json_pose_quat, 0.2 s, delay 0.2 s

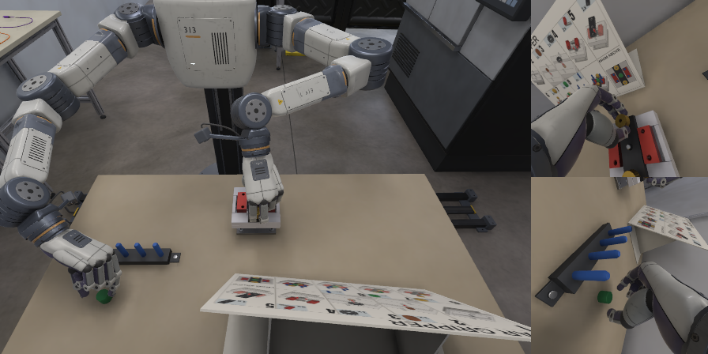R 777 -177 41, 57 0 -82, 0 100 0, 24, tips 15 20 125, 15 73 126, 6 44 74, -10 40 66, -21 39 60. L 623 143 95, -1 0 -100, -98 -22 1, 17, tips 16 -30 124, 25 -62 126, 5 -62 125, -10 -40 60, -21 -40 54. Camera 980 152 607, -67 2 -74, 2 100 1
{"right": {"position": [0.777, -0.177, 0.041], "rotation": [0.298, -0.002, 0.955, 0.001], "gripper": 0.024, "thumb": [0.015, 0.020, 0.125], "index": [0.015, 0.073, 0.126], "middle": [0.006, 0.044, 0.074], "ring": [-0.010, 0.040, 0.066], "little": [-0.021, 0.039, 0.060]}, "left": {"position": [0.623, 0.143, 0.095], "rotation": [0.003, 0.780, -0.626, -0.003], "gripper": 0.017, "thumb": [0.016, -0.030, 0.124], "index": [0.025, -0.062, 0.126], "middle": [0.005, -0.062, 0.125], "ring": [-0.010, -0.040, 0.060], "little": [-0.021, -0.040, 0.054]}}

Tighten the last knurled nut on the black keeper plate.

{"right": {"position": [0.776, -0.177, 0.041], "middle": [0.006, 0.044, 0.075], "little": [-0.022, 0.039, 0.060]}, "left": {"position": [0.623, 0.142, 0.095], "rotation": [0.001, 0.480, -0.878, 0.002], "gripper": 0.002, "thumb": [0.018, -0.057, 0.114], "index": [0.021, -0.045, 0.120], "middle": [0.005, -0.050, 0.120], "ring": [-0.010, -0.041, 0.058], "little": [-0.021, -0.041, 0.052]}}
